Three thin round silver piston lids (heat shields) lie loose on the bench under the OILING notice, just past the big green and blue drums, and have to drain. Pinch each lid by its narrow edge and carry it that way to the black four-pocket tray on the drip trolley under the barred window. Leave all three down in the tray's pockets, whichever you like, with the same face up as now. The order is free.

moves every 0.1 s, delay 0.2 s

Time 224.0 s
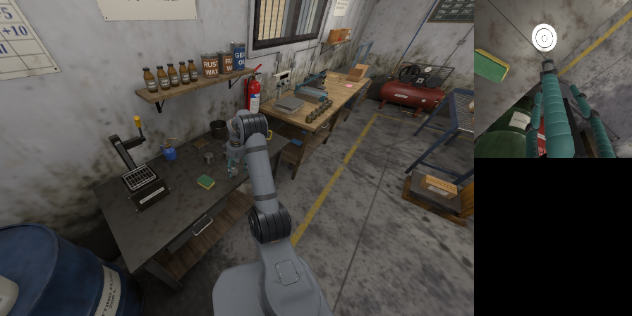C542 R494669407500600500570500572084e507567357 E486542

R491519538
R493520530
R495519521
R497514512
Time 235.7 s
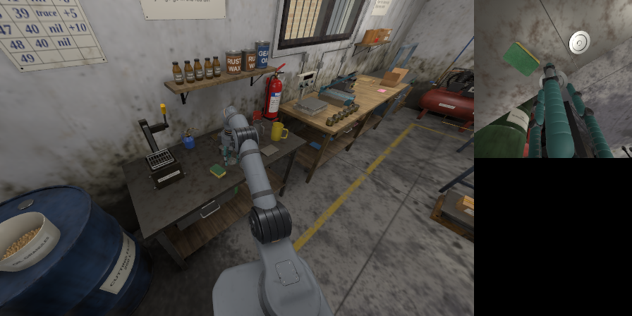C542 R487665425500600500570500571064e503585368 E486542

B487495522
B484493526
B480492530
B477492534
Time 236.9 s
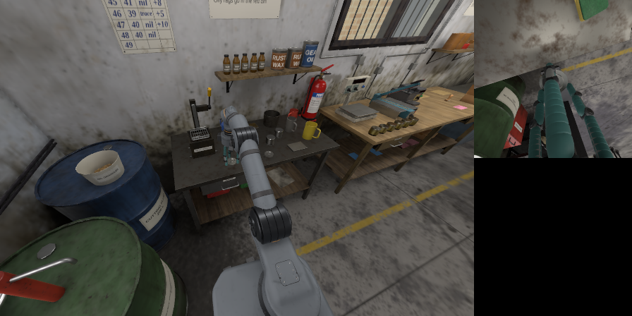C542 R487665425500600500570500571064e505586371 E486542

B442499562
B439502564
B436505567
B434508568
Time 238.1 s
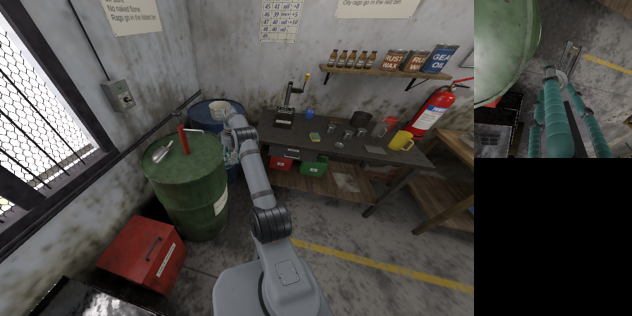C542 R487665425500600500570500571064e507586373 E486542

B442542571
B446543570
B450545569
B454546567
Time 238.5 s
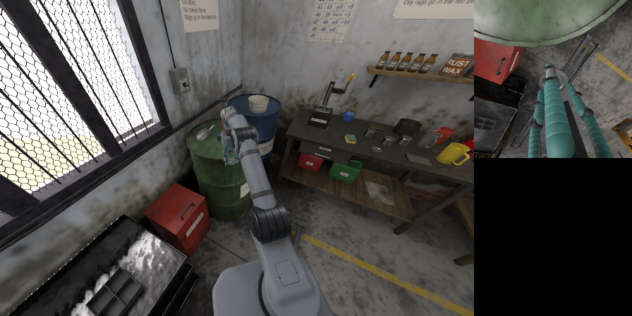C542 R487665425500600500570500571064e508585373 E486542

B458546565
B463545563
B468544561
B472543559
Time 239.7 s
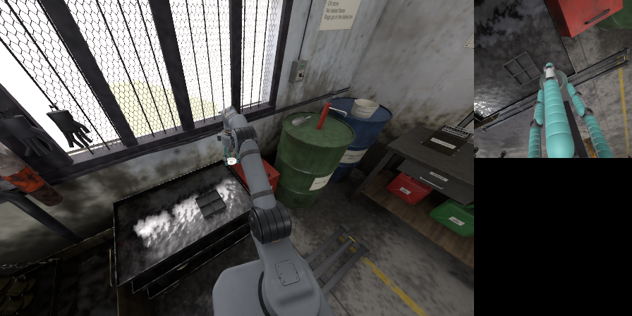C542 R487665425500600500570500571064e506585370 E486542

B495518527
B496515523
B497512519
B498509515
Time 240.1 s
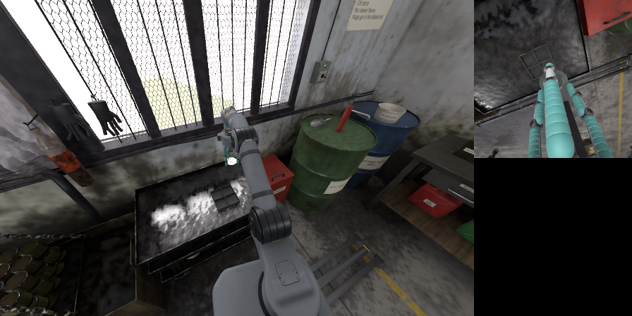C542 R487665425500600500570500571064e503585368 E486542

B499506510
B500503506
hold
hold
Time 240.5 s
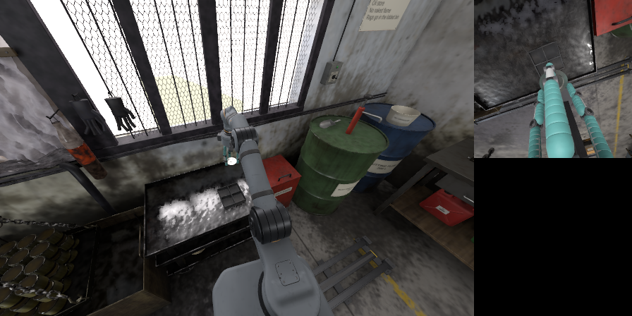C542 R487665425500600500570500571064e503585368 E486542

hold
hold
hold
R497509499500500501500
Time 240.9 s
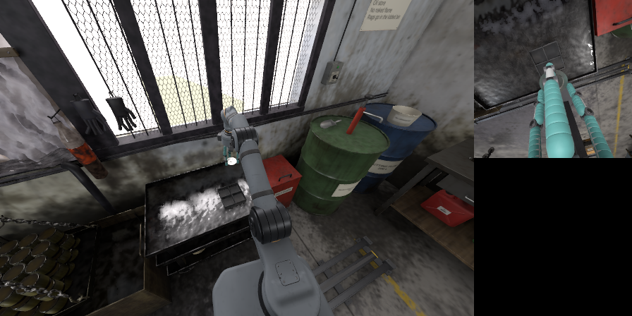C542 R487665425500600500570500571064e503585368 E486542

R493520499501501502500
R489531498502502504500
R486539498502502506500
R485544498503503507500
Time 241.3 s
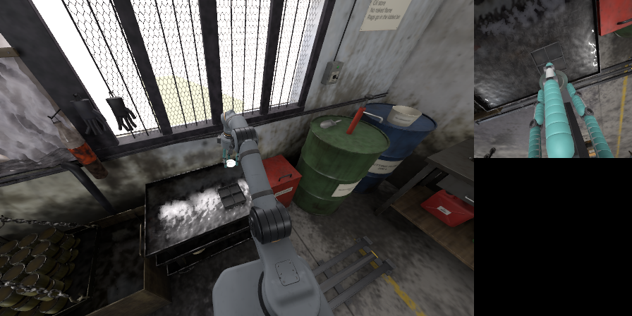C542 R485671424498600501571501571064e503586368 E486542

R485546498503504508500
R485548497503504509500
R487548498504504510500
R489548499504504509500
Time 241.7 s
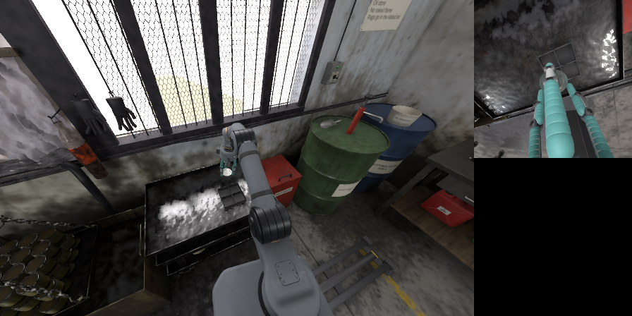C542 R478691423488599504574507567064e502589370 E486542

R491548500503504508500
R493548500503503508500
R495546500503503506500
R498538500502502504500
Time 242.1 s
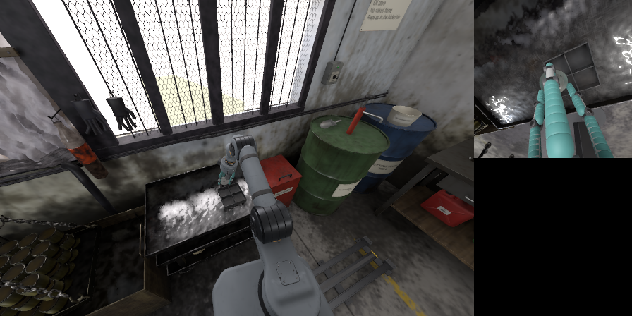C542 R474709422477597508576512564064e503599373 E486542

R499528501
R499517501
R499510500
hold
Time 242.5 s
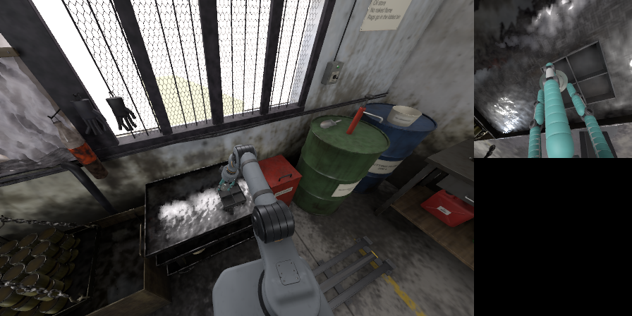C542 R472727422471595511577516562064e504612375 E486542

hold
hold
hold
R501509500
R502518501
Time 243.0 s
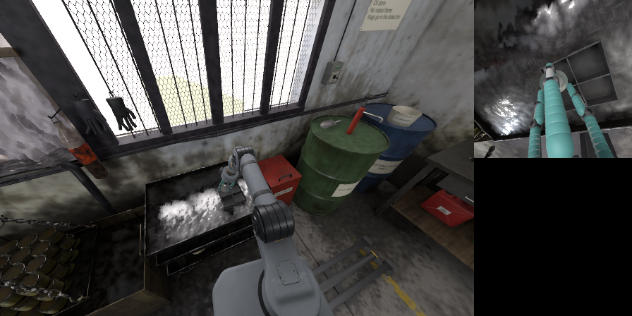C542 R472729422471595512577516562064e504614375 E486542

R501519501
R500516501
R500512501
R500508500
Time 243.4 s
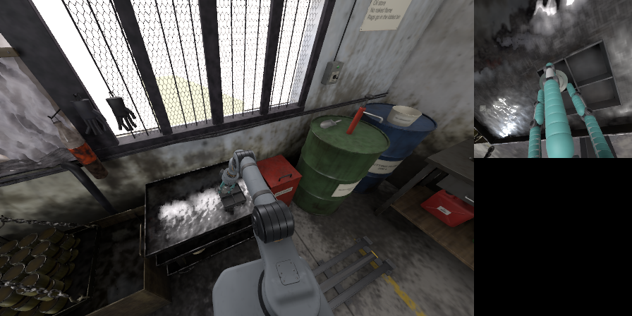C542 R473735422471595511577516562064e505620375 E486542

R500504500
hold
hold
R500500500500499500510
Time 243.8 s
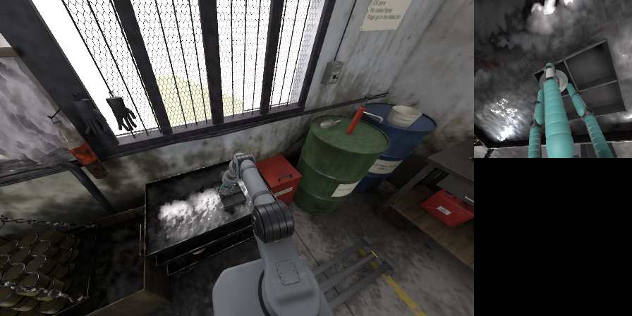C542 R472738422471595512577516562064e505624375 E486542

R500500500500499500505
hold
hold
R500498500
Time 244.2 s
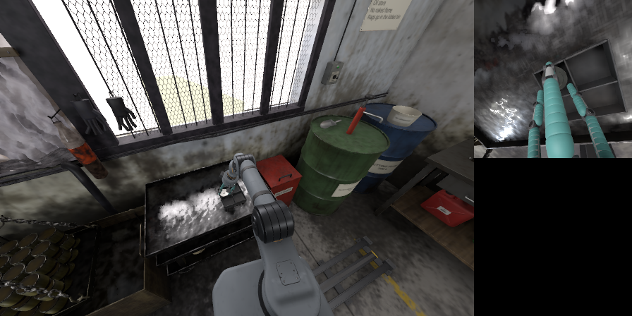C542 R472739422471595511576516563069e505625375 E486542

R500491500
R500481500
R501468500500500499500
R502457498499500498515
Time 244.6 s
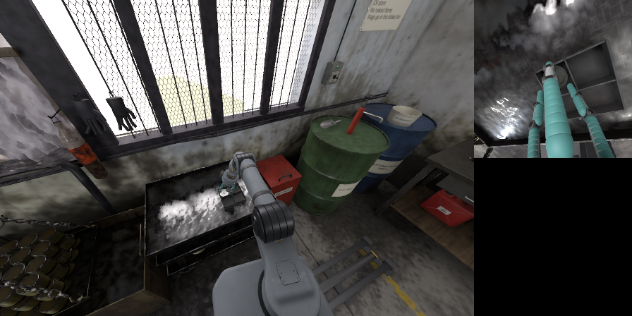C542 R472736422471595512576516563069e505623375 E486542

R504449495498499497500
R507447492497497495500
R512447489497496493500
R516449485497497492500
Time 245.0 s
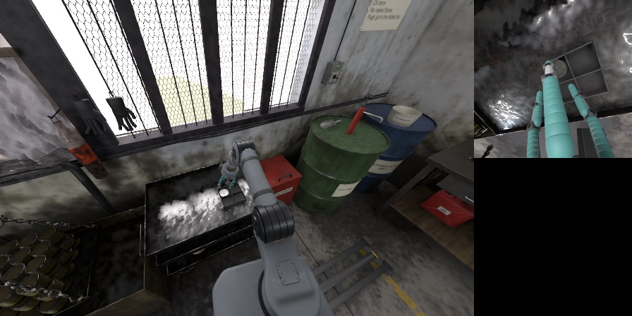C542 R473719422473596511576514563075e504605375 E486542

R520451482496497491500
R522452481496496490500
R522452481496496490500
R522452481496496491500
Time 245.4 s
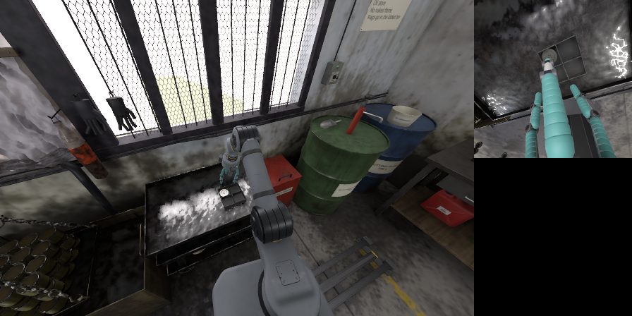C542 R480697416483598507574508567084e505584368 E486542

R522454481497496492500
R521457483497497493500
R516466486497498495500
R510477491498499497500
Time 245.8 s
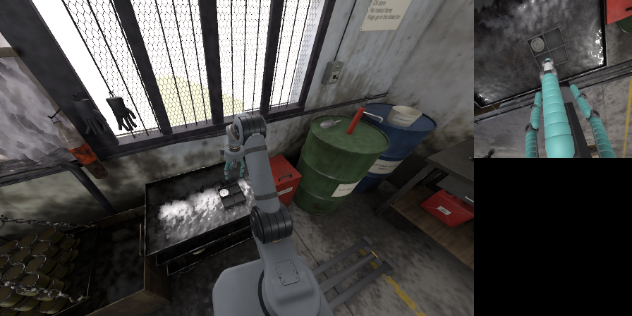C542 R490673407496600502570501571084e507569358 E486542

R505489495
hold
R501500500499500499500
hold
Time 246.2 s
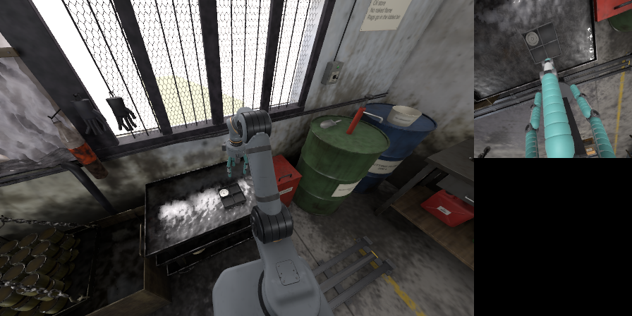C542 R494665404500600501569500572084e509563353 E486542

hold
hold
B500499498
B500497494
B501494490
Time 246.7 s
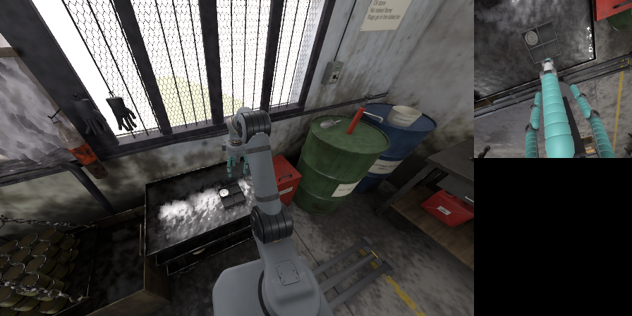C542 R494665403500600500569500572084e509563353 E486542

B502491486
B502489482
B502487478
B503484474
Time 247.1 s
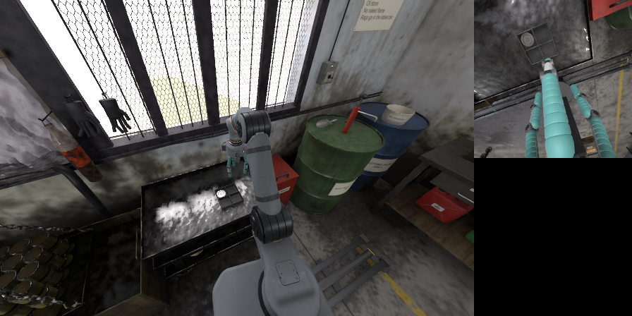C542 R494665404501600500569500572084e509563353 E486542

R500500500 B504481470
B505478467
B507476463
B509473459
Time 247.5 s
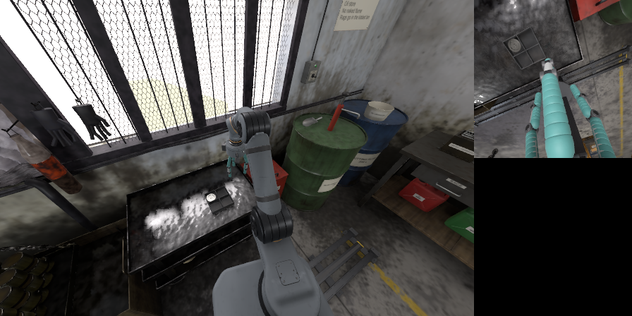C542 R494665404500600500569500572084e509563353 E486542

B510469456
B512466454
B515464450
B517461447
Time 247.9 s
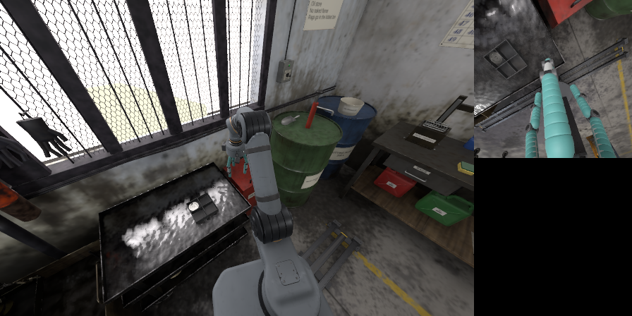C542 R495665403500600500569500572084e509563353 E486542

B520459444
B524457442
B528454440
B532452437
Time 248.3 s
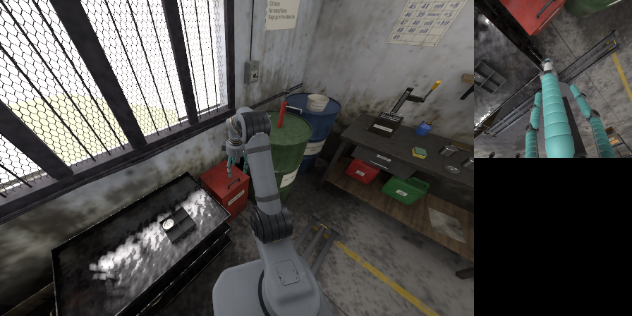C542 R494665403500600500569500572084e513563356 E486542

B536451435
B540451433
B545452432
B549452431
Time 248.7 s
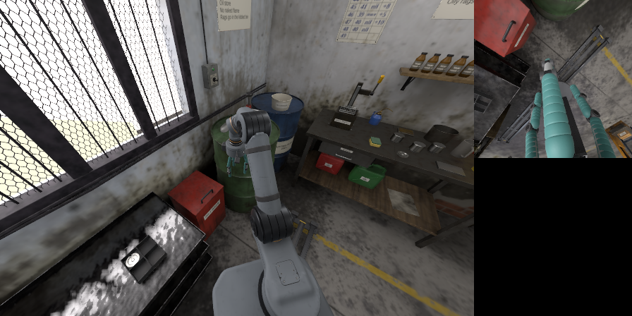C542 R494665403500600500569500572084e513563357 E486542

B552453430
B557455428
B560457428
B563460428
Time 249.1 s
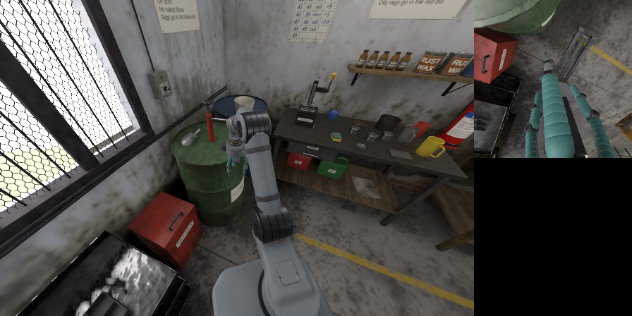C542 R494665403500600500569500572084e509563353 E486542

B565464428
B567467427
B568472428
B569476428
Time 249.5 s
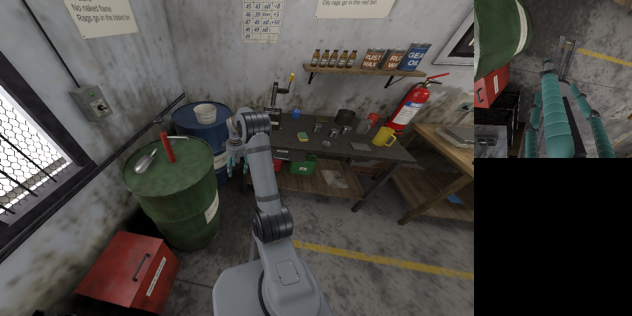C542 R494665404500600500569500572084e509563353 E486542

B569479428
B568484430
B567489431
B564492432
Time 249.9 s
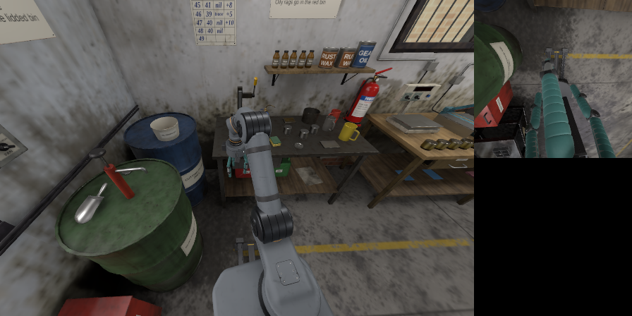C542 R494665403500600500569500572084e512563358 E486542

B562495434
B559499436
B555502438
B551505440
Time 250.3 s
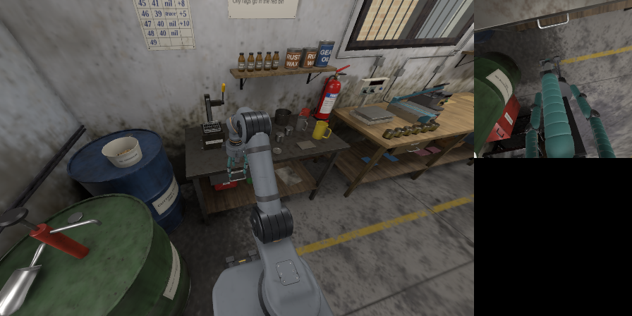C542 R494665403500600500569500572084e509563353 E486542

B548507443
B544507445
B540508448
B536510451
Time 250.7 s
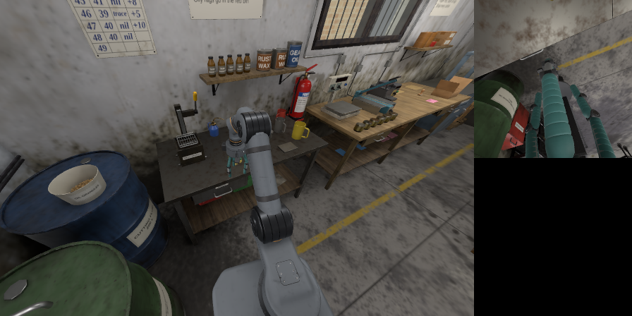C542 R494665404500600500569500572084e509563353 E486542

B532511454
B529510457
B525509460
B522510464
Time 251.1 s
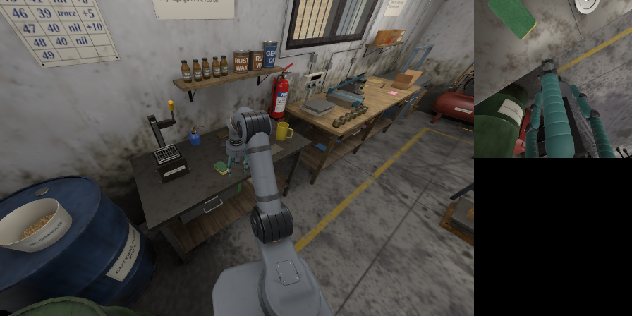C542 R494665403500600500569500572084e509563353 E486542

B519509468
B516507472
B513507475
B510506479
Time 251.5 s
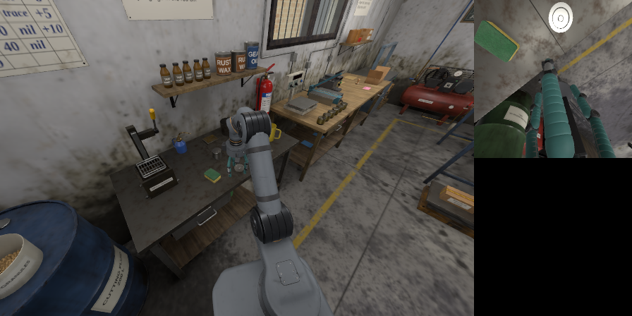C542 R494665403500600500569500572084e509563354 E486542

B508505484
B506504488
B505502491
hold
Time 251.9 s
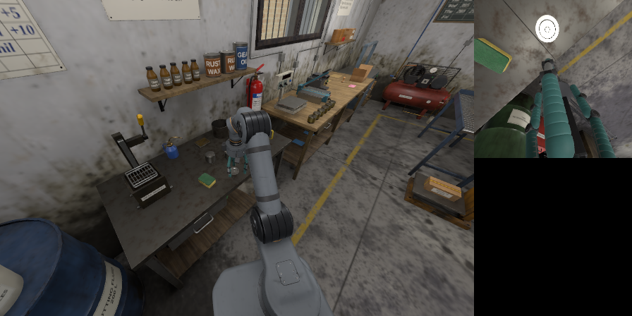C542 R494665403500600500569500572084e509563353 E486542

hold
hold
hold
hold
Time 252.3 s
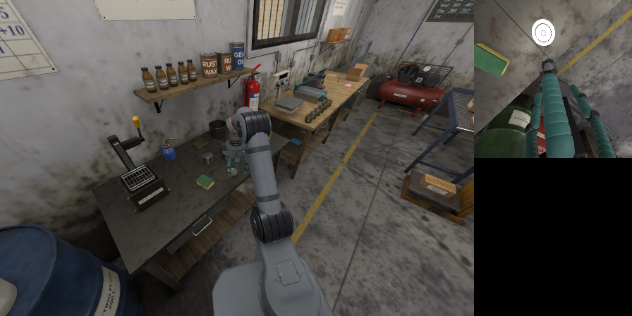C542 R494665403500600500569500572084e508563353 E486542

R498504509
R495508519
R492514531
R490519539500501500500
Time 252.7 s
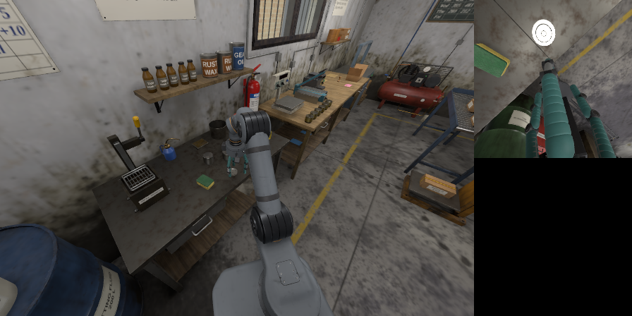C542 R494665405500600500569500572084e508564354 E486542

R489524541
R490527538501501501500
R493527528
R496524518
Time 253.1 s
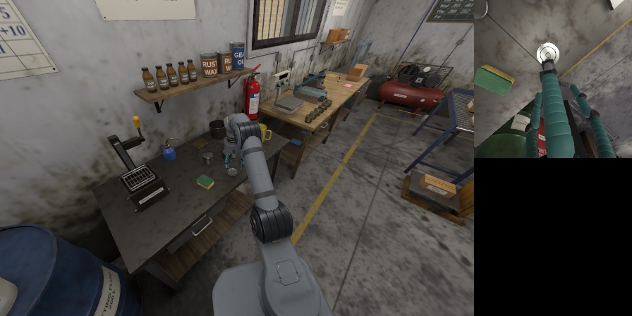C542 R491672418501600499570500572084e505581366 E486542

R498517510
R499510504
hold
R500500501
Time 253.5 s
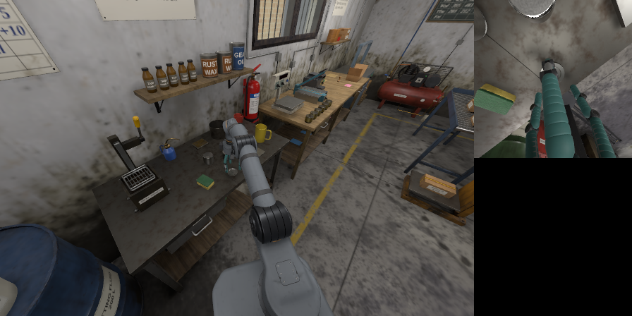C542 R488683428500600499570501571084e503598373 E486542

hold
hold
R500508501
R500515501500500500493
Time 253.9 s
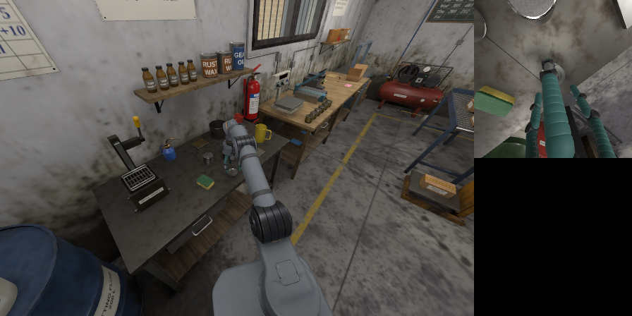C542 R488684429500600500570500571084e503598373 E486542

R500517501
R500513501
R500509500
R500505501
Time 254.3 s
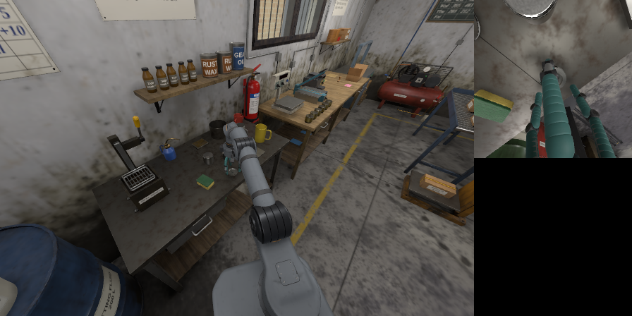C542 R488689429500600500570500571080e503601374 E486542

hold
R500501500
R500500500500500500479
R500500500
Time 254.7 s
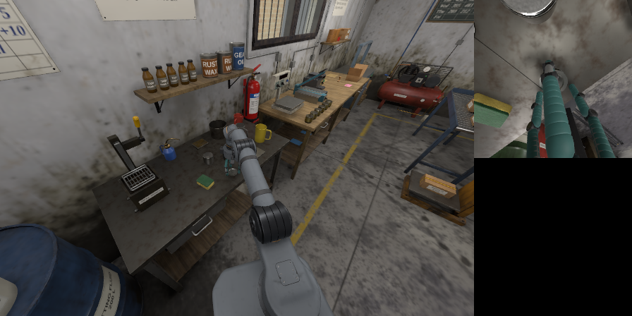C542 R488692429500600500570500571077e503603374 E486542

hold
hold
hold
hold
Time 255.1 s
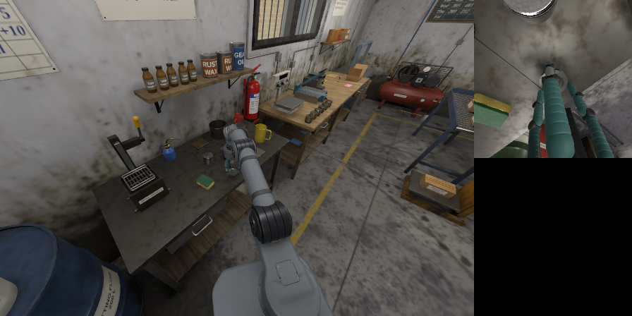C542 R488692429500600500570500571066e503603374 E486542

hold
hold
hold
hold
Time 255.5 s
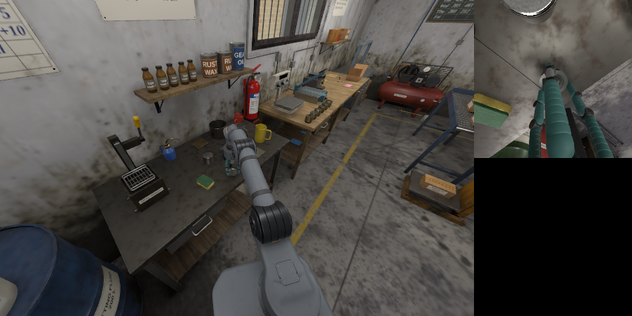C542 R488692429500600500570500571065e503603374 E486542

R500494500
R500487500
R500475499
R500464499
R501456496
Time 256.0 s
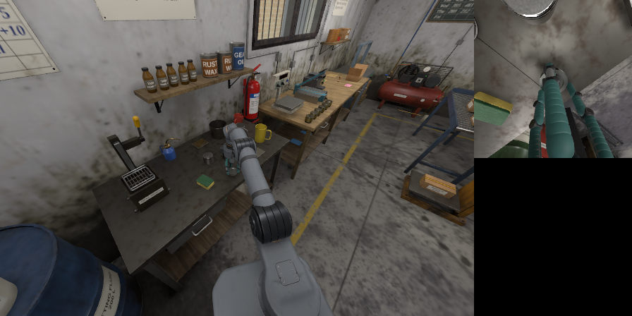C542 R488689429500600500570500571065e503601374 E486542

R502455493
R502463491
R502476491
R501488495
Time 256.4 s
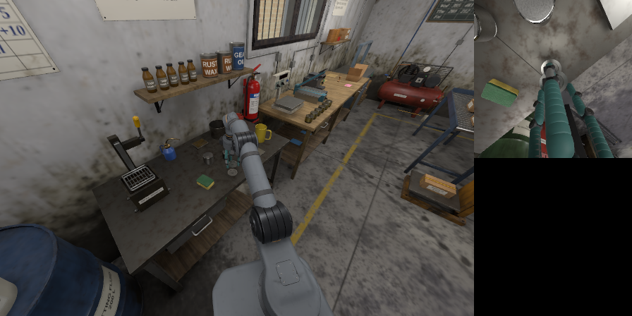C542 R488672428500600501570500571065e504591371 E486542

R501497498
hold
hold
hold
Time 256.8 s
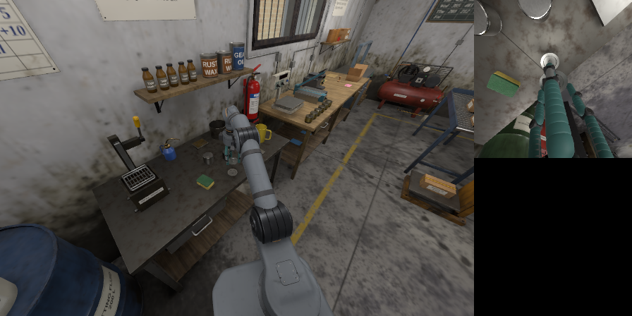C542 R488665426500600500570500571065e504586369 E486542

B499500502
B497499506
B495497510
B492495513
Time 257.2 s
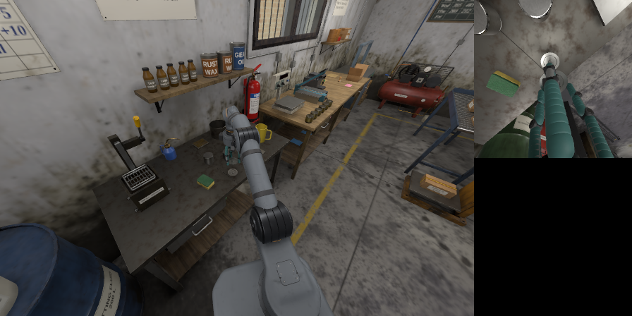C542 R489665425500600500570500571065e504586369 E486542

B490494517
B488493521
B486491525
B483490529
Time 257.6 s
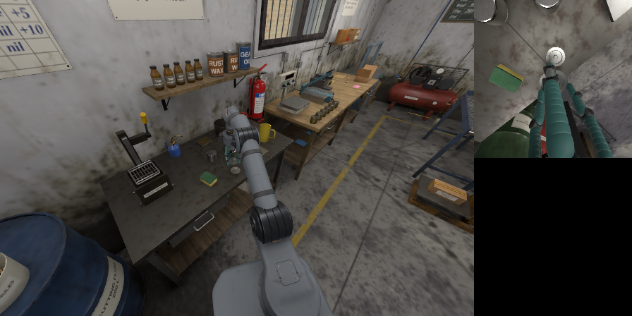C542 R489665425500600500570500571065e504586369 E486542

B480490532
R499499499501500500500 B477489536
B474487539
B470487542
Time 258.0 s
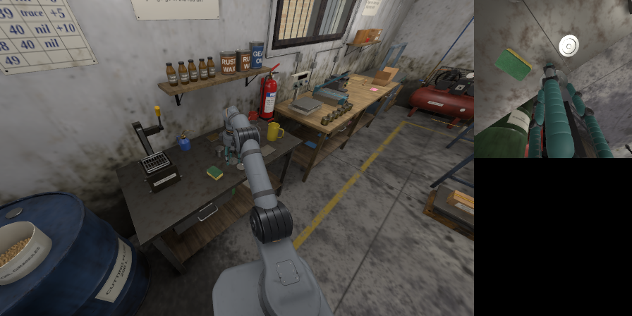C542 R489665425500600500570500571065e505586370 E486542

B466487545
B463486549
B459487552
B455488554
